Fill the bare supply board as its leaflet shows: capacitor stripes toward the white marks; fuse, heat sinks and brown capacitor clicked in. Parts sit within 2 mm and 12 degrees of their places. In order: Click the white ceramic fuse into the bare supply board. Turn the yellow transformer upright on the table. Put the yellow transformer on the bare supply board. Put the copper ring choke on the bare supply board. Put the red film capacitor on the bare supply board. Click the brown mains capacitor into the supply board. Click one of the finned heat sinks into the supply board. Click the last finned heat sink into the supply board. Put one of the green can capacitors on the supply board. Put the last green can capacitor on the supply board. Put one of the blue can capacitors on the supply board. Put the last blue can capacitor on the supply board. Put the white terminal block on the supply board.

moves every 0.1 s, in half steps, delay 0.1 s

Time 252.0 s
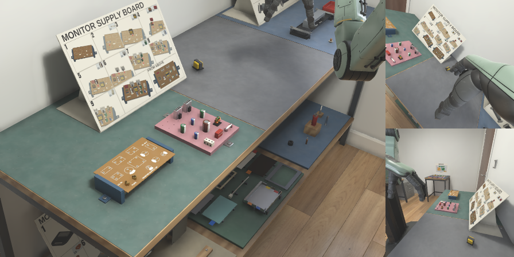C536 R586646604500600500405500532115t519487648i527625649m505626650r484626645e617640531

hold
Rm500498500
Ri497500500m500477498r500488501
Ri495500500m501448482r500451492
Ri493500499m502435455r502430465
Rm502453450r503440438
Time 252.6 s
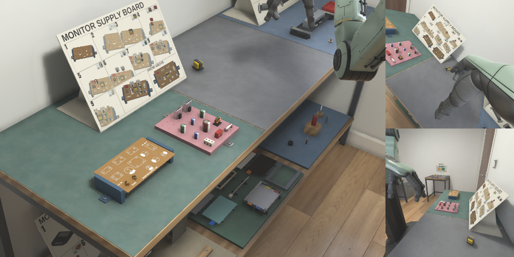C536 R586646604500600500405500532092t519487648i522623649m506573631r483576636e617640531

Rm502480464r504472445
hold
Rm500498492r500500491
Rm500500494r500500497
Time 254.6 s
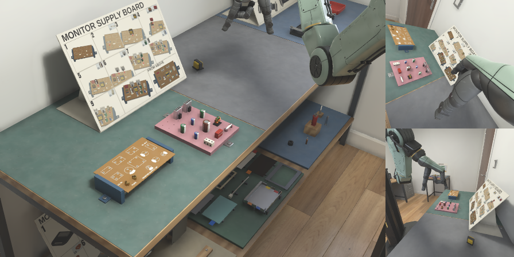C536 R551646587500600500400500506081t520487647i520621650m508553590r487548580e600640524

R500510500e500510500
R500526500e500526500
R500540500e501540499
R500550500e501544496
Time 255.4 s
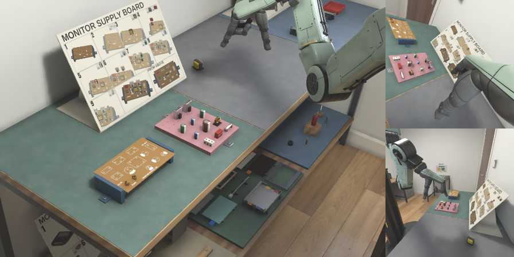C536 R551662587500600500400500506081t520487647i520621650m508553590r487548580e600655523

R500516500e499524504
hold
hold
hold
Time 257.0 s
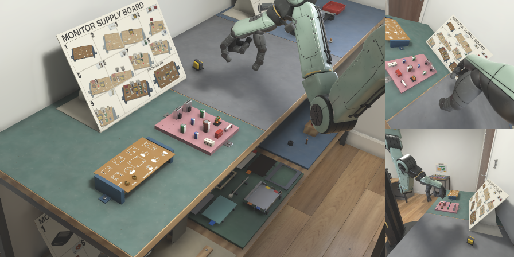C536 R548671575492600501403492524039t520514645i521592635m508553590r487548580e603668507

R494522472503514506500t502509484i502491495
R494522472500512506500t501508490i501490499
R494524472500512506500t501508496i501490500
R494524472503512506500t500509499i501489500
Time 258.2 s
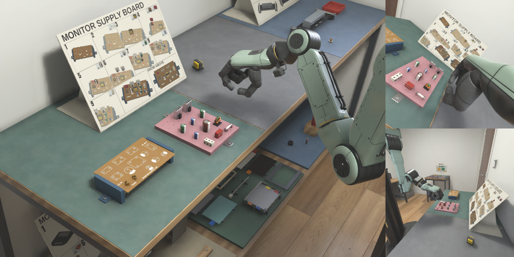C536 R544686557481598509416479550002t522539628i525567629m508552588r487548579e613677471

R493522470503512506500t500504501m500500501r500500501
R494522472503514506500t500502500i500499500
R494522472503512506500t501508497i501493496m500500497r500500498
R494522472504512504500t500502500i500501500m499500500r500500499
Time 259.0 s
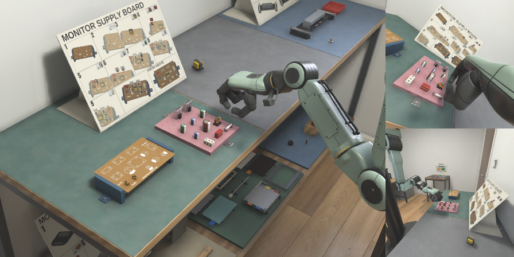C536 R541694547477596516427472562000t522544629i525569631m508552590r486548580e622677454

R500508497
hold
hold
hold
R499504501
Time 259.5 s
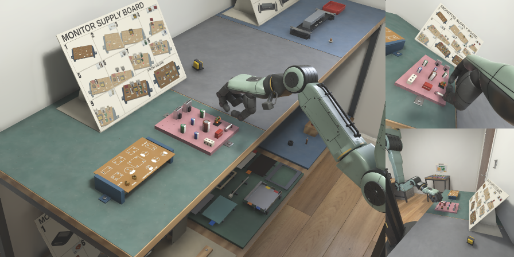C536 R541696546477596517427471562000t522543629i524569631m508552590r486549580e624676452

R499510501500500503500
R499520501
R501530501
R500538500
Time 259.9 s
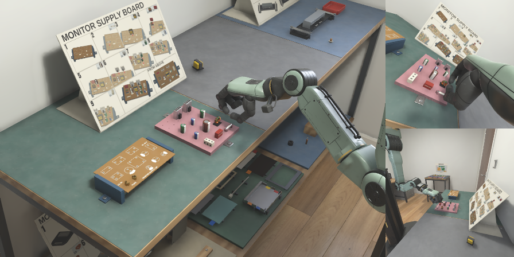C536 R541699547476596517427471562000t522543629i524569631m508552590r486549580e624676452

R500538500
R500536500
R500532500
R500524500
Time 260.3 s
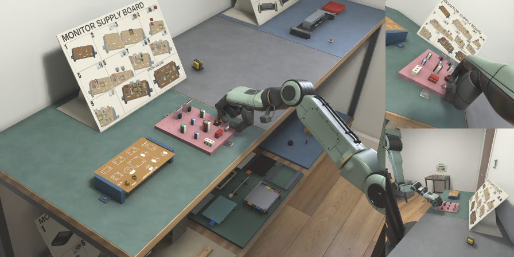C536 R541707547476596517427471562000t522543629i524569631m508552590r486549580e625676450

R501516499
hold
R500504500
Rt500501501i500498500
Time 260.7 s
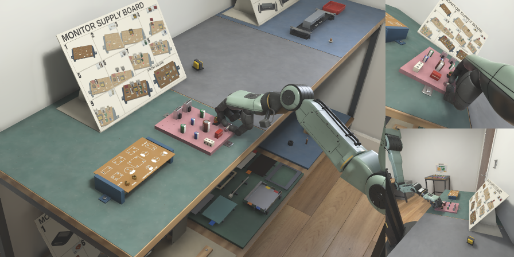C536 R541710546475595517428470562000t523544628i524569631m508552590r486549580e625676450

Rt500504501i501495500
hold
Rt500499500i501495500
Rt500501499i500499499m500500499
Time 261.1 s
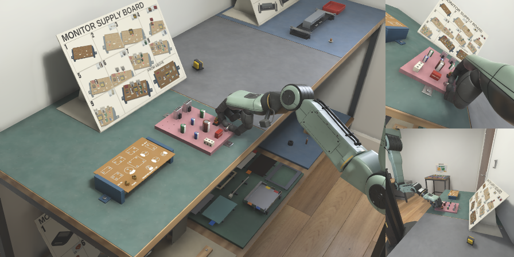C536 R541710546475595517428470562000t523546629i525566631m508552590r486549580e625676450

Rt500503498i500497498m500500496r500500497
Ri500498498r500500496
Rm500500496
Rm500500496r500500497
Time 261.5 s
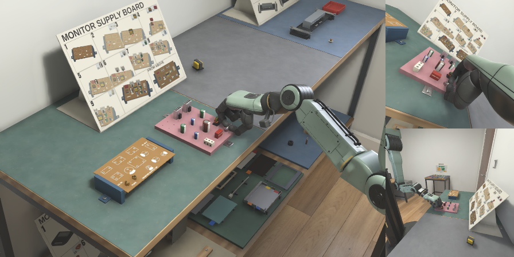C536 R541710546475595517428470562000t522546628i525565630m508552586r486549576e625676450

Rm500500496r500500497
Rm500500496r500500497
Rm500500496r500501497
R500498500
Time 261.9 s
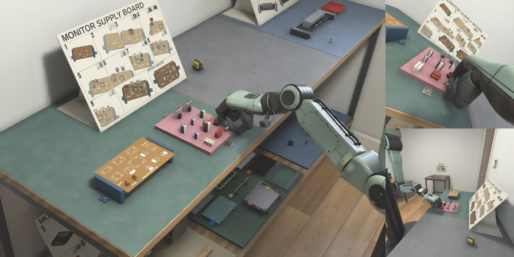C536 R541710546475595517428470562000t522546628i525565630m508553581r486549572e625676450

R500492500m500501497r500501497
R500482500
R500472500
R500462500
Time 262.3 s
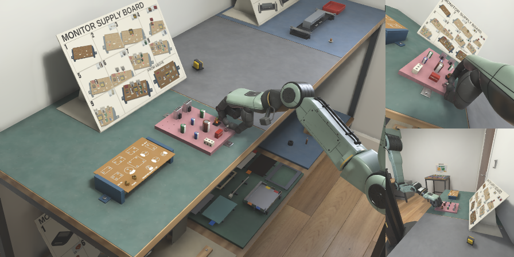C536 R541706546475595517427470562000t522546628i525565631m508554578r486550570e625676450

R499456499
R490456493
R482460482499500499500
R466470463497500497500
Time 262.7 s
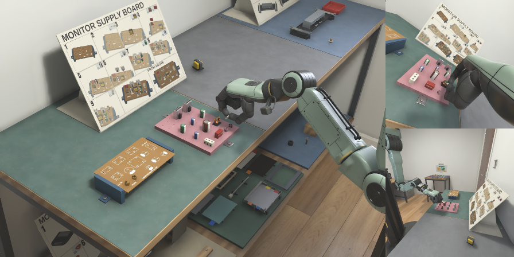C536 R539697544476596517427471562000t522546628i525565631m508554578r486550570e625676452

R450480448496498499500
R439488437494498497500
R433494431494498497500
R429498427493498499500
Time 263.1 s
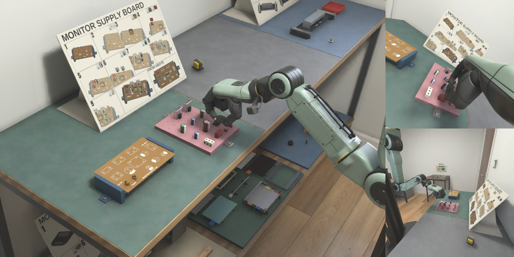C536 R529694533478597514427474563000t522546628i525565631m508554578r486550570e626676455

R429500424493498499500
R429500424493498499500
R427500423493498499500
R427500423492496497500
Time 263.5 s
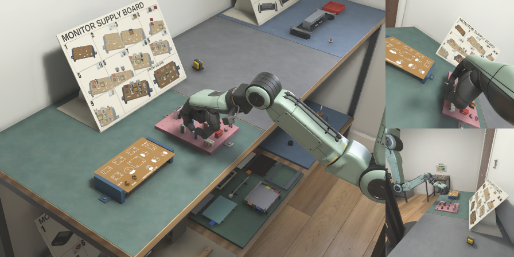C536 R511694514480598509426479563000t522546628i525565631m508554578r486550570e622677463

R426500424492496497500
R425500423493498499500
R426498421493498499500
R427498423493498499500
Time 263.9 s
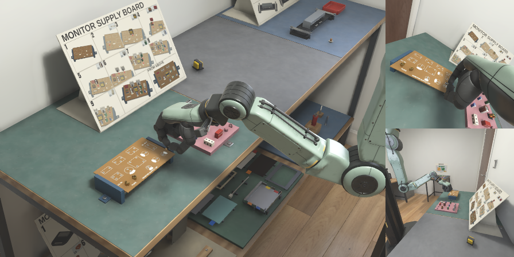C536 R495694496482598504424483563000t522546628i525565631m508554578r486550570e609677466

R426500424493498499500
R430500428493496496500
R439500437494498497500
R453510451494498500500
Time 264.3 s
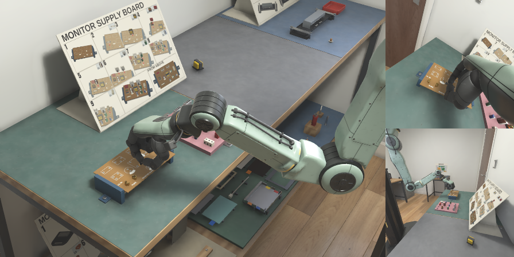C536 R481694482484599500423488563000t522546628i525565631m508554578r486550570e598676466

R470522468
R486524483
R494518494
R500510500
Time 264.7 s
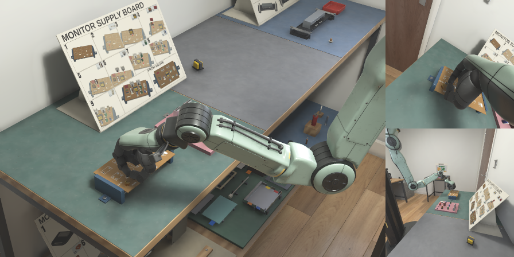C536 R476699475484599498423489563000t522547628i525565631m508554578r486550570e592675464

R501504501
hold
R500500500499500499500
hold
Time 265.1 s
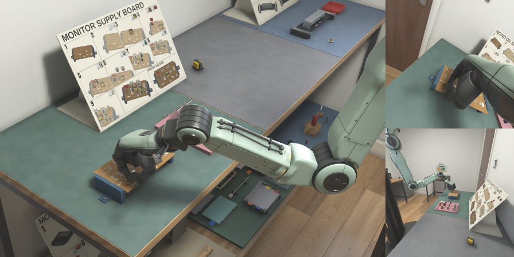C536 R476699475484599497423489563000t522547628i525565631m508554578r486550570e592675464

hold
R500504500501502499500
R500506500503502497500
R500508500
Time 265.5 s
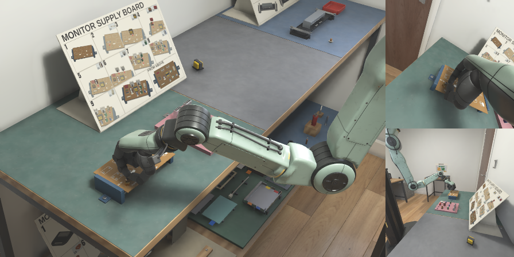C536 R476700475485599498423490563000t522547628i525565631m508554578r486550570e592675464

R500510500
R500510500
R500508500
R500510500
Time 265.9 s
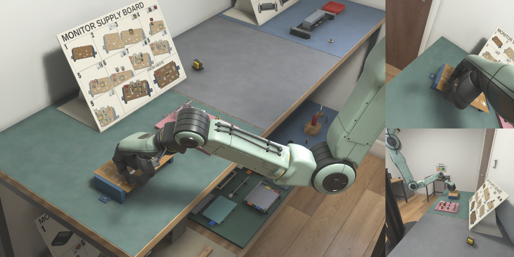C536 R476701475485599499423490563000t522547628i525565630m508554578r486550570e592675464

R500514500
R500516500
R500518500501500499500
hold
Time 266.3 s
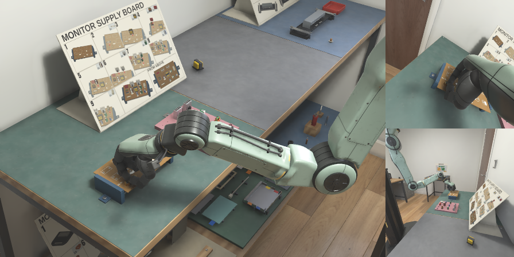C536 R476703475485599499423489563000t522547627i525565630m508554578r486550570e592675464

hold
R500508500
R500502500
R500498500
R500494500
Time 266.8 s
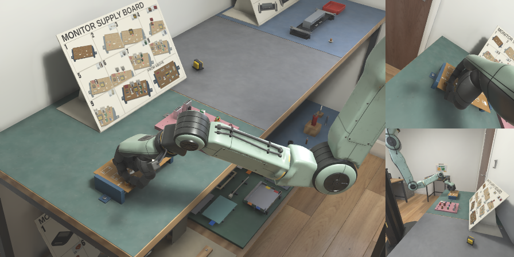C536 R476702475486599499423489563000t522547627i525566630m508554578r486550570e592675464

hold
hold
Rt501502500i501496498r500501500
hold
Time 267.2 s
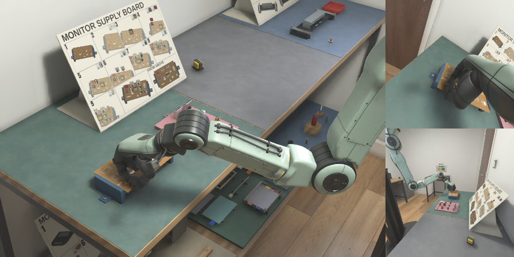C536 R476702475486599499423490563000t522547628i525566631m508554578r486550570e592675464

hold
R500500500
R500502500i500497498
Rt500501500i500499500
R500504500t500499500i500501500
hold
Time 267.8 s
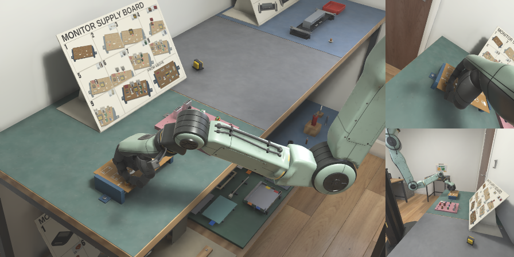C536 R476702475486599499423489563000t522546629i525566631m508554578r486551570e592675464

Rt500498500i500502500
Rt500498500i500502500
Rt500496500i500504500
Rt500497500i500503500
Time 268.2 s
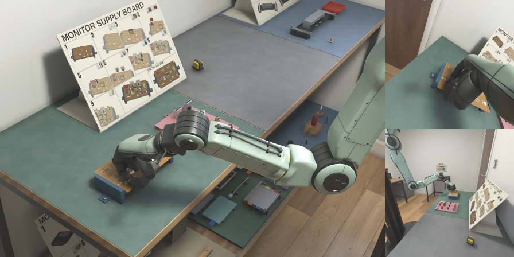C536 R476703475486599499423490563000t522544629i525568631m508554578r486551570e592675464

Rt500499500m500499504r500499503
Ri499501500m500500507r500499506
Rm500499509r500499507
Rm500500507r500499506
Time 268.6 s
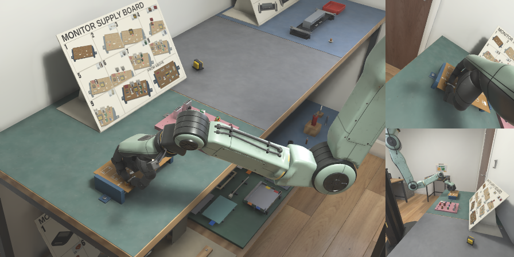C536 R476703475486599499423490563000t522543629i524571631m508553584r486550575e592675464

Rm500499504r500499504
Rm500500502
R500498500t500502500i500498500m500500502r500500502
R500494500t500505500i501495500r500500501
R500488500t500499500i500500499
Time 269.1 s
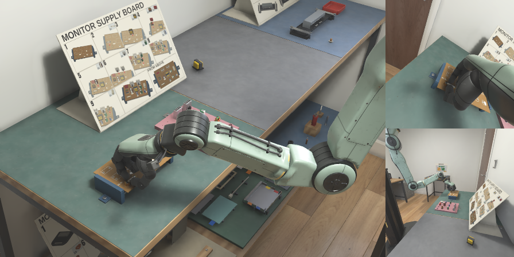C536 R476702475486599499423490563000t522544629i524570631m508552589r486549579e592675464

R500476500t500498500
R500464500
R500462500
R500468500i500500501
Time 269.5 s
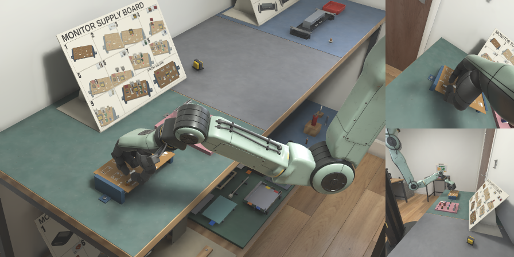C536 R476696475486599499423489563000t522543629i524570630m508552590r486549580e590674464

R500482500
hold
hold
hold
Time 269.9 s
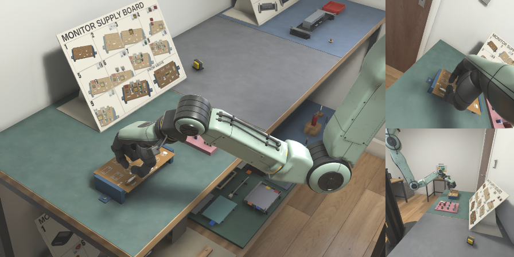C536 R476693475486599499423490563000t522543629i524570631m508552590r486549580e589674464

Rt500499501i499502502
Rt500491509i497513512
Rt500470520i495533519
Rt499455518i496546514
Rt499457509i499538504
Rt499474500
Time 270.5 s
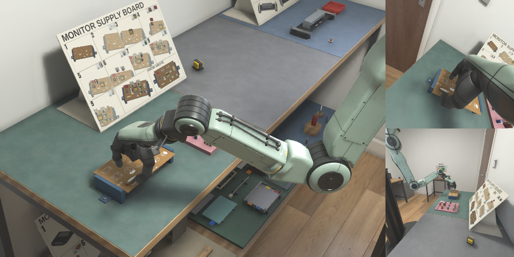C536 R476693475486599499423490563057t522506649i519611650m508552590r486549580e589674464

Rt498488498i500508498
hold
Ri500502500
hold
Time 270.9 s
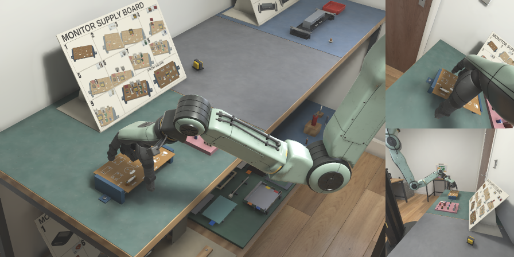C536 R476693475486599499423489563082t520488648i519624648m508552590r486549580e589674464

Rt500505501i500493502
R501494501t500509501i500488502
R506486506500502500500t500511501i500489501
R513482515t500511500i500491500
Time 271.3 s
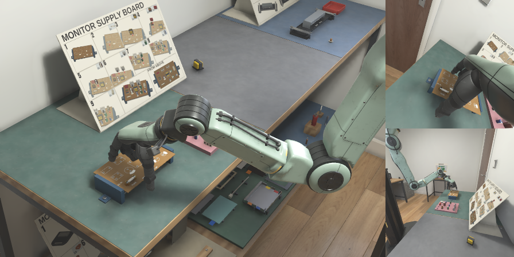C536 R476693476486599499423489563074t520492648i519618650m508552590r486549580e589674464

R524482527t500511500i500492500
R534488539500502497500t500511500i500491500
R543496551500504497500t500511500i500490500
R547502558500504497500t500511500i500489500
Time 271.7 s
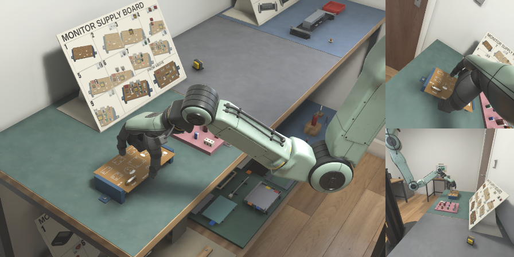C536 R481689481486599499424490564055t520506649i520606650m508552590r486549580e591675465

R547502561500504497500t500511500i500489500
R544502563500504497500t500510500i500490500
R543504565500504497500t500501500i500497500m500500499r500500499
R541504566501506499500i500499500m499500500r500499500
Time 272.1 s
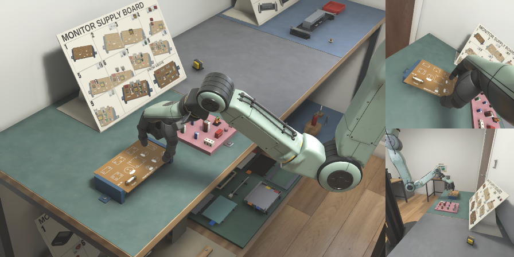C536 R492689496488599499426492567033t520520649i520592650m508552590r486549580e600676468

R540502565501506499500t500499500i500498500r500500501
R539502566500504497500t500499500i500499500r500500501
R536502569501504496500t500505499i500495499m500500499r500500499
R534502571501504496500t500503500i500499500m501500500r500500499
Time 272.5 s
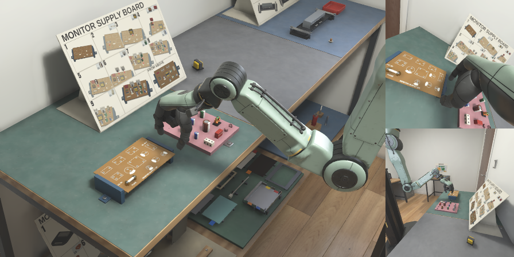C536 R500690509489599499428492569034t519518649i520591650m507552589r486548580e603677469

R533502572500504497500t500501500i500499500
R531502573501504499500t500504500i500495500m500500499r500500499
R530502575501506499500t500502500i499500500m500500501r500500501
R527502575500506497500t500501500i500501500
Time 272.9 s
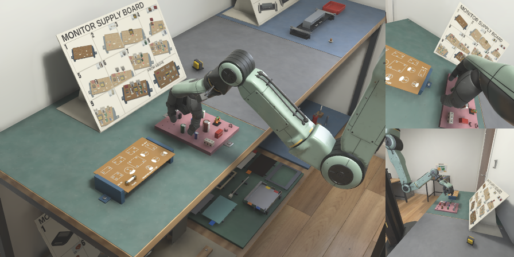C536 R508691527491600500430494571028t520522648i520587650m508552589r486548579e603676473

R526502576501504496500r500500501
R524502578503504497500i500501500
R523502579501504499500
R520502579500504497500
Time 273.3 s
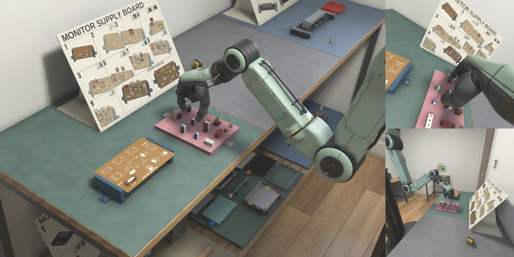C536 R513691542493600500432495573029t520522649i520589650m508552590r486548580e601676477

R519502581500504497500
R516502583501504499500
R515500585501506499500
R515500585
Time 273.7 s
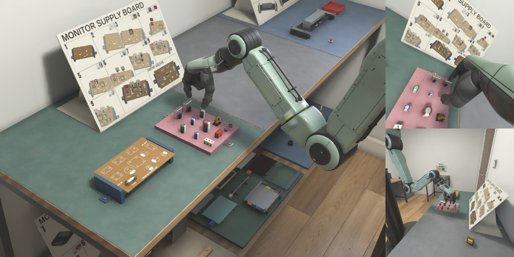C536 R517692563494600499434497575030t520522649i520589650m508552590r486548580e595673488

R513502586503504497500
R512502588503506497500
R509502588500506497500
R506502590
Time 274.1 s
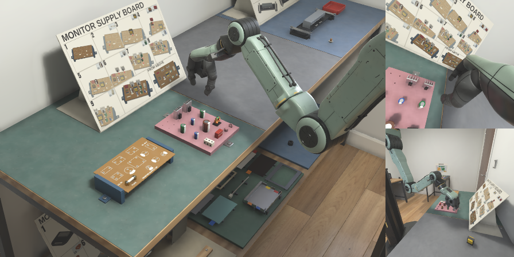C536 R520692580496600500437498577030t520522649i520589650m508552590r486548580e592670496

R505500592501504499500
R503500593
R500500593501504499500
R498502593501506499500
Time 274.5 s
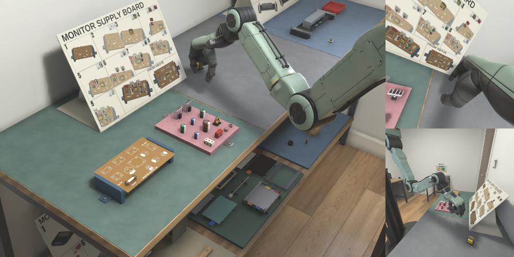C536 R521693603498600499439500579030t520522649i520589650m508552590r486548580e586660514

R498502596503506497500
R496500592
R496500586503504500500
R493502578503504500500
